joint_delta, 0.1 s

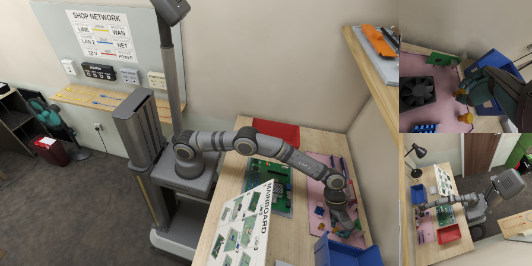R joints 1 60 -6 50 -29 48 63, 683 -107 41, 0 0 -100, 64 -77 0, 11, tips 13 26 105, 20 50 105, 6 50 105. Torso joints 533. Base. Camera 313 -545 839, -25 68 -69, 95 32 -3

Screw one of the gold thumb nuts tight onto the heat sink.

R501490503494503514490489t501507498i499498500m500497499
